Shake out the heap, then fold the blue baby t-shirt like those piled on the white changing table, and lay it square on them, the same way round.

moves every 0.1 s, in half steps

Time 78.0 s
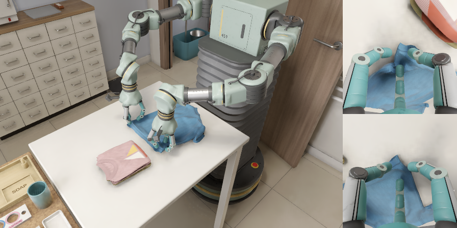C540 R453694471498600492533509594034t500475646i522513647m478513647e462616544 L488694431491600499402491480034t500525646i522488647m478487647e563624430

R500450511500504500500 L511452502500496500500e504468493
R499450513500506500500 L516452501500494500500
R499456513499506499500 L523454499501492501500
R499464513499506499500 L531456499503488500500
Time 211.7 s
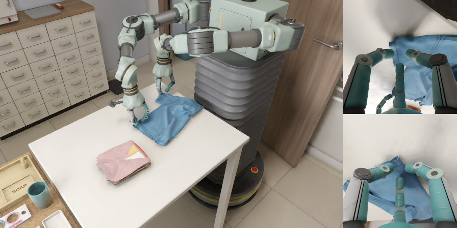C540 R459697470510599495524503597024t500480647i517510647m483510646e456621541 L485692521495600496598505517025t500521646i518490647m483490647e524606470

R503514500 L488540519e498578511
R504514498 L496542510e499566510
L500530503e500544506
R504504501 Le500524503
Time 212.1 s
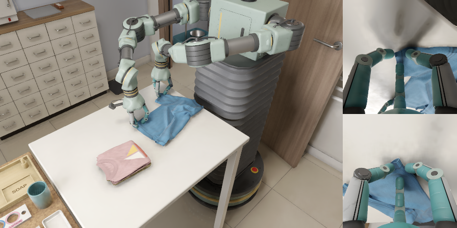C540 R459699469510599495524503597024t500480647i517510647m483510646e456622540 L483699524495600496598505519025t500521646i518490647m483490647e523617472

hold
L503500500
hold
Lt500501501
L503488500
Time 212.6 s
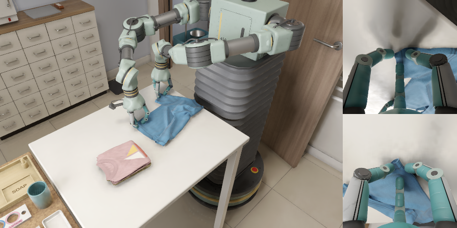C540 R459699469510599495524503597023t500480647i517509646m483510646e456622541 L483699524495600496598506519025t500521646i518490647m483490647e523617472

Ri501502500 L504470498
L508450494500502500500
Ri501502501 L516436482500508500500
R503498500 L532434469500518500500
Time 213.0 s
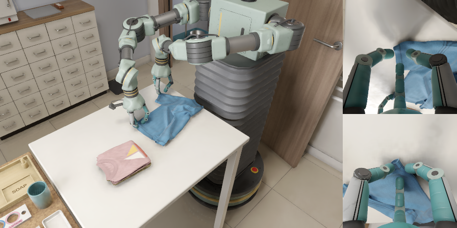C540 R459700469510599494524503597023t500480647i517510646m483510646e456622541 L484694523495600496598506518025t500522647i518490647m483490647e523613470

L549438450500530497500
L559452437501540496500
Ri502502501 L560470436501544493500
L553486440503544494500
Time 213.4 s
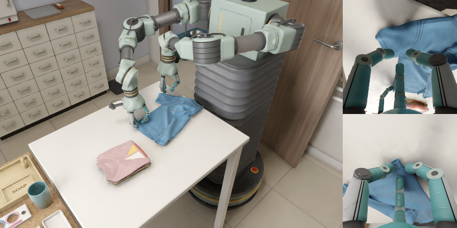C540 R459699469510599495524503597024t500480647i517510646m483510646e456622541 L492685513496600497600503495025t500522647i518490647m483490647e528606458

L548496449503544494500
L540498455503540494500
L533498462501536496500
L526498469501530496500e521520463
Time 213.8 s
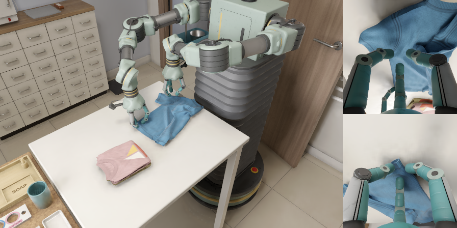C540 R459699469510599495524503597024t500480647i517510646m483510646e456622541 L498685505499600499596501473025t500522647i518490647m483490647e533608448

L519498477503526497500
L515498484501520499500
hold
L506498497
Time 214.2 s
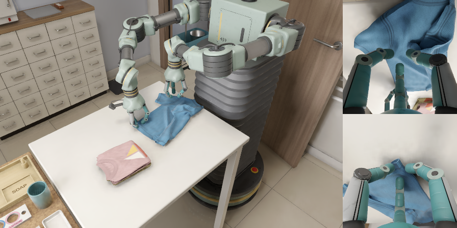C540 R459699469510599495524503597024t500480647i517510646m483510646e456622541 L500685502500600500593500463025t500522647i518490647m483490647e535610444

hold
hold
L504498498500492500500i501499500m498499500
Rt500499500i503501502 L507498496500484500500
L510498493500476500500
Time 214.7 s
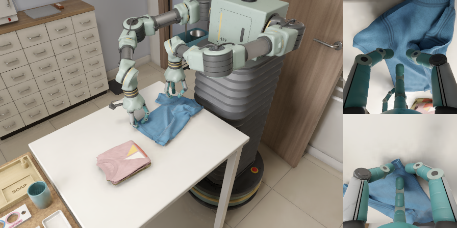C540 R459699469510599495524503597024t500480647i517510646m483510646e456622541 L500685502500600500594500466027t500522647i518489647m481489647e536610444

L511500491500472500500
L511502491500468500500
Rt500501500 L512504490500466500500
L514506491500462500500
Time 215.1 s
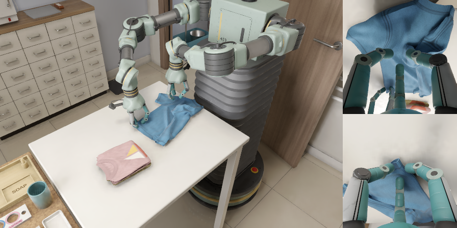C540 R459699469510599495524503597024t500480646i517510647m483510646e456622541 L502686501500600500598500482028t500522647i519489647m481489647e536608443

L514508491500460500500
L514510491500458500500
L514512491500458500500
Ri504502501 L514512491500458500500e508508488
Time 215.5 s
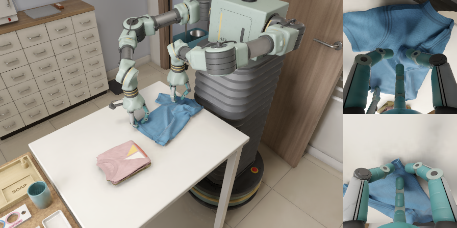C540 R459699469510599495524503597023t500480646i517510647m483510646e456622541 L504688499500600500600500509028t500522647i519489647m481489647e537607442

L512512493500458500500
L512514493500458500500
L512516493500458500500
L511518494500462500500
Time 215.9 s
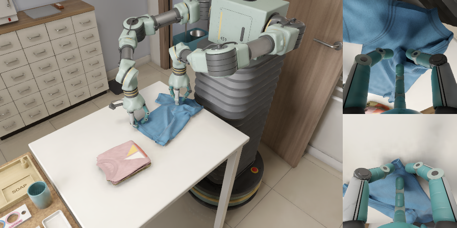C540 R459699469510599495524503597024t500480646i517510646m483510646e456622540 L506691498500600500595500532028t500522647i519489647m481489647e538607441

L510520495500468500500
L507530496500478500500
Rt500499500 L504538498
L503532500
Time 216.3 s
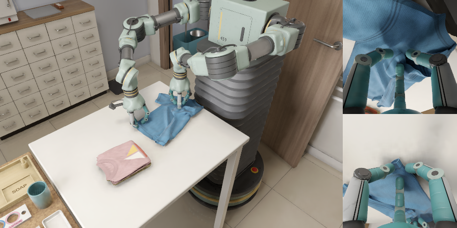C540 R459699469510599495524503597024t500480646i517510646m483510646e456622540 L506695497500600500590500544028t500522647i519489647m481489647e538610440

Ri503502502
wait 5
L501498501
hold
hold
L501498501t500494500i495503500m505503500
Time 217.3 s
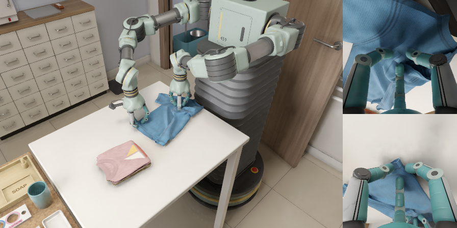C540 R459699469510599495524503597024t500480646i517510647m483510646e456622540 L506697497500600500590500544028t500522647i519489647m481489647e538612441

L499500501
Lt500494500i495503500
L501500501t500494500i495503500m505503500
Lt500494500i495503500m505503500
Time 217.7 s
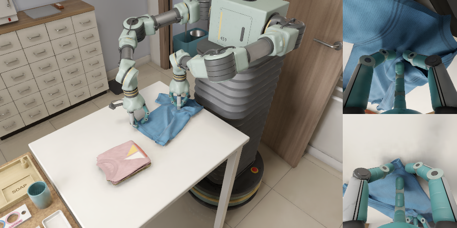C540 R459699469510599495524503597024t500480646i517510647m483510646e456622540 L506698497500600500590500544016t500515647i514491647m485491647e538612441

Lt500494500i495503500m505503500
Lt500494499i495503499m505503499
Lt500494499i495503499m505503499
Lt500494500i495503500m505503500
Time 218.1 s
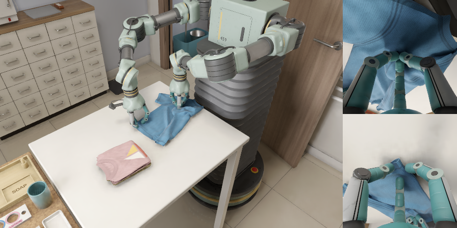C540 R459699469510599495524503597024t500480646i517510647m483510646e456622540 L506698497500600500590500544002t500507647i509494647m491495647e538612441

Ri504502501 Lt500495500i495504499
Lt500493499i494505499m505503500
Lt500497498i497503498m506504499
Ri504502502 Lt500497498m507504499
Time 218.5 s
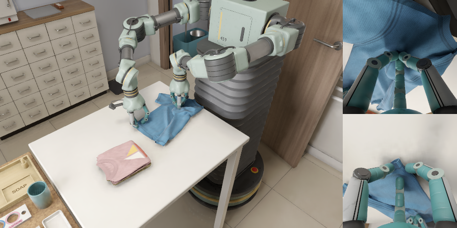C540 R459699469510599495524503597024t500480646i517510646m483510646e456622540 L506698497500600500590500544000t500506649i508494649m493496648e538612441

Lt500486492i483511489m515508490
Lt500477486i472517479m525514479
Lt500470480i464521469m533519468
Li465521469m532519469
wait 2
Ri503502502 Lm531520470
hold
L504492498504500504500
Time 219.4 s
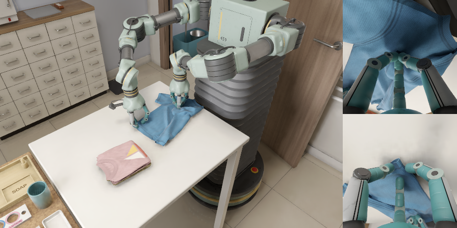C540 R459699469510599495524503597024t500480646i517510647m483510646e456622540 L506698497500600500590500544000t500504647i507494649m495495648e538612441

L506482497509500511500
L510472493516498518500
L515464490522500523500
L521460484524500528500
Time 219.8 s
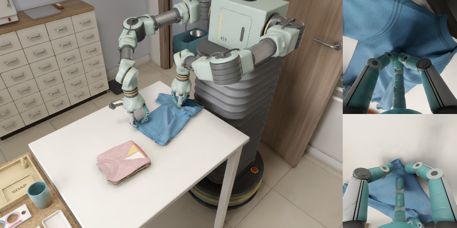C540 R459699469510599495524503597024t500480646i517510647m483510646e456622540 L507694497492599507590503544000t500503647i504496647m496494648e543612435

L523460481525500529500i469520471
L523464481525500529500t500473481
Ri504502501 L523472481523500525500
L519480485518500519500t500499499i496504498m503505498
